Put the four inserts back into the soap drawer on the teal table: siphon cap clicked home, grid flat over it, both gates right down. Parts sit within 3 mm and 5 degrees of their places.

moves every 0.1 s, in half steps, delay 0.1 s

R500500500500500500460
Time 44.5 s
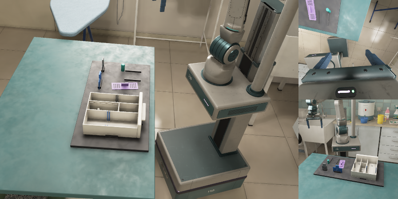C542 R519664601501600500469500595110e602598572

R495506493500496500460
R486516483500490500460
R468532466500480500466
R452550450500470500500
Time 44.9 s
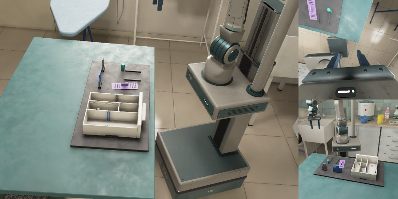C542 R517667598501600500463500593036e599597570

R443562437500464500500
R440566432500460500500
R440568432500460500500
R438568434500460503500
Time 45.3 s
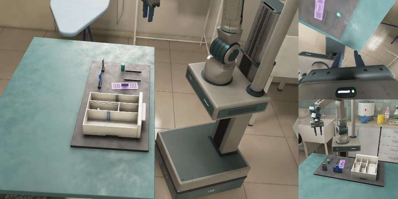C542 R505680585501600501440500580036e586599560

R439570435500460503500
R441570434498458501500
R442572436500458500500
R443576437500460500500
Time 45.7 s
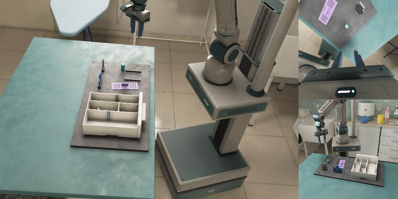C542 R493695572501600500420501560036e572603550

R447580439500460503500
R451584444500460503500
R459580456500464503500
R472572471498470501500
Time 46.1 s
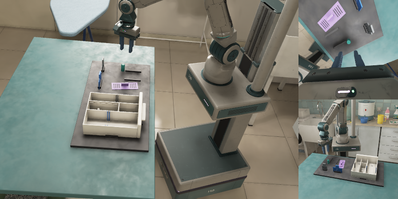C542 R484711561500600501407500536036e559610544

R485556486498478501500e465522486
R495538496e479514488
R499520498e491508494
R500508500
